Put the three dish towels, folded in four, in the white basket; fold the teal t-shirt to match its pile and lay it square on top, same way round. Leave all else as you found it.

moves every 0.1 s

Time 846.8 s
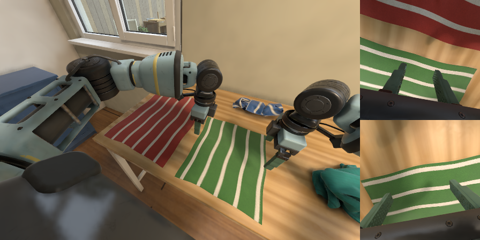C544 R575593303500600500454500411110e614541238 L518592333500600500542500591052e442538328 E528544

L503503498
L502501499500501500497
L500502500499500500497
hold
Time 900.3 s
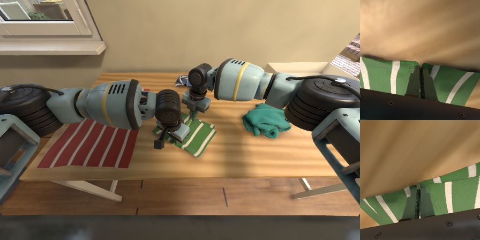C550 R515612343494599491581500442005e575545299 L494612314506599508419500558003e415549295 E500550

hold
R500505501 L500504500500500500500
hold
hold
R500504501
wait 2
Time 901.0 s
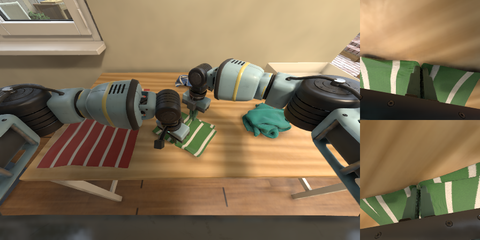C550 R515612343495599491581499442005e575545299 L494612315506599508419500558003e416549295 E500550

hold
hold
R500505500
hold
R500504501
hold
hold
hold
R500505500
hold
hold
R500504501
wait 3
R500505500
hold
hold
R500504501
hold
hold
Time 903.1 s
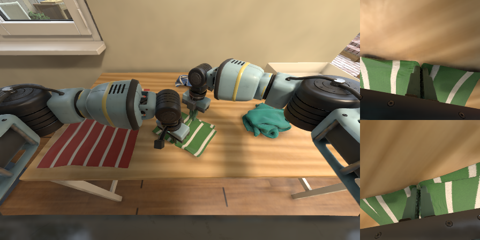C550 R515612343495599491581499442005e575545299 L494612315506599508419500558003e416549295 E500550

hold
R500505500
hold
hold
hold
R500504501
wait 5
R500498500 L500499500
R500492500 L499493500
R500486501 L499486500
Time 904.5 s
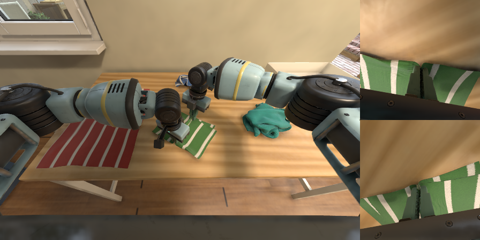C550 R514611343495599491581499442005e575544298 L494612314506599508419500558003e415548295 E500550

R500482500 L500481499
R500479500 L500479499
R500479500 L500479500
R500478500 L500479501
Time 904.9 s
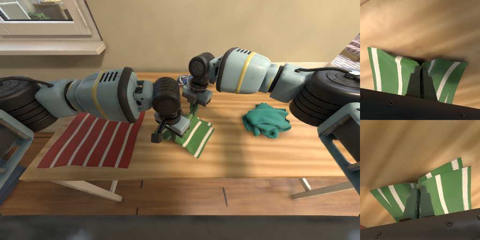C550 R514602343495599492581500442005e576540298 L494602314506599508419500558003e415544295 E500550

R500478500 L500479500
R500478500e500485499 L500479500
R500479500 L500478500
R500479500 L500478500e499485499
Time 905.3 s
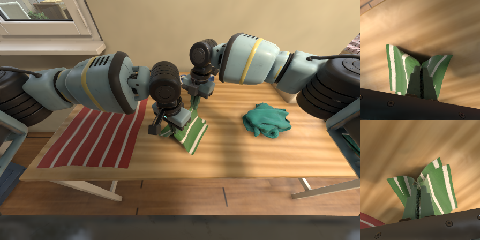C550 R515592343495600492581499442005e576535298 L494593314506599508419500558003e415539295 E500550

R500479500500499501500 L500479500
R500479500 L499480501
R501481500500501500500 L498481502
R500480500501505501500 L497481504501504502500
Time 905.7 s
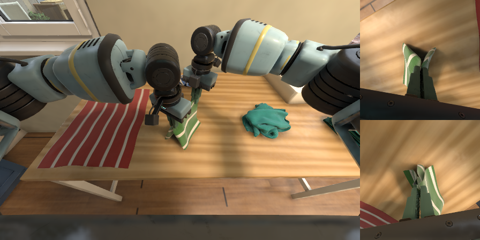C550 R515584343494599492581500442005e576531298 L493584315506599508419501558003e415535295 E500550

R501482499503508502500 L495482506503508503500
R502483499504510503500 L494483508504511503500
R502484499503512504500 L492484510504512504500
R501484499503512504500 L491484510504512504500
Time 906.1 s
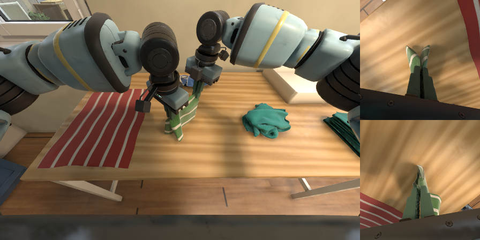C550 R515576343489599498572507431005e581528296 L491576318503599512429494570003e414530294 E500550

R502485500504512504500 L492485510504512504500
R502486499504512504500e512490495 L492486510504512503500
R501488499504512503500 L493488511504512503500e496491497
R501490499504512503500 L494490512505512503500
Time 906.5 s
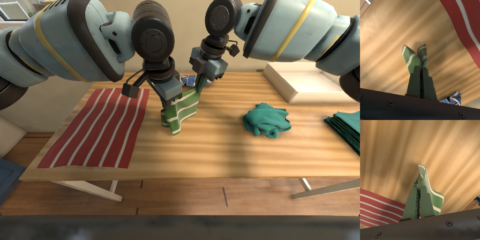C550 R516570342484598506557515419005e586523294 L487570322501598517443486581003e413526293 E500550

R500491498505512503500 L495492512505512502500
R501494498505512502500 L496494512506512502500
R500494498505511501500 L496494512506512502500
R500494498505511502500 L496495511506512502500
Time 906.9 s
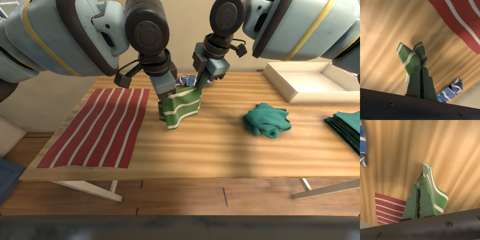C550 R516566342483597517542523412005e590521292 L485566327502597525459477588003e411524292 E500550

R500495498506512502500 L495495512506511501500
R500495498506512502500 L496495512506511501500
R500494498505511502500 L496495511505512502500
R500494498505511502500e503491496 L496495511506512502500
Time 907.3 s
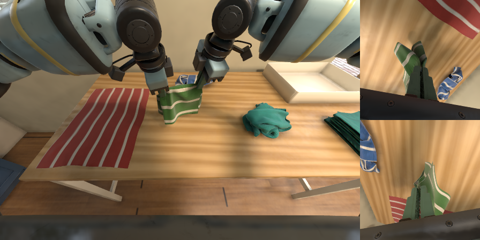C550 R516564341484595528524532408005e593518290 L483564332504594533476469592003e408524291 E500550

R500495498505512502500e502490496 L496494512506512502500
R500495498505512502500 L497495511506512502500
R501495498505511501500 L497495510505511502500
R501496499505509501500 L497496509504509501500
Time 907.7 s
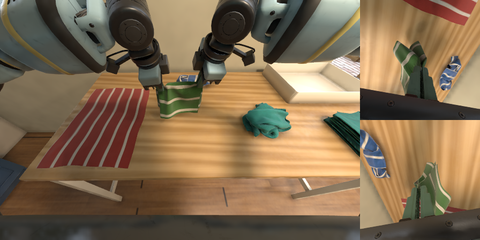C550 R516562340487591539507540408005e594515289 L481562337508591540493461592003e406525290 E500550

R500496499503506501500 L497497508503507501500
R500498499501503501500 L499498504
R500499499501501500500 L500499501501501500500
hold
